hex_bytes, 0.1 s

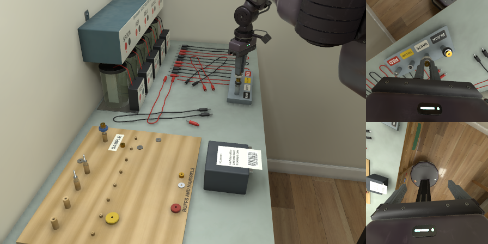R 462 313 858, 0 100 0, 95 0 30, 110. L 220 542 1112, 0 100 0, -69 0 -72, 13. Base. Camera 635, 1 58 82, 100 -1 0

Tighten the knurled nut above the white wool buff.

8008008008008008000008008008007FD7FEAC0FF7800800800
